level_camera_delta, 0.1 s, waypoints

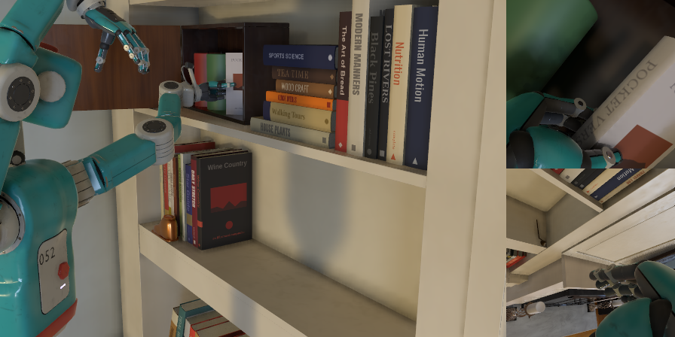R -203 43 899, 0 100 0, 98 0 -20, 63, tips 10 -8 81, 14 69 82, 3 70 83, -8 70 80, -19 69 68. L -50 114 1471, 98 -10 -17, -17 -1 -98, 13, tips 12 -20 84, 20 -42 83, 2 -44 83, -10 -43 80, -19 -59 72. Camera 1916, 0 22 98, 100 0 0

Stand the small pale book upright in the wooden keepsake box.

R501501502500500500500 L500501500500500500487t504470486i493517493m500502500r501507498l501500500
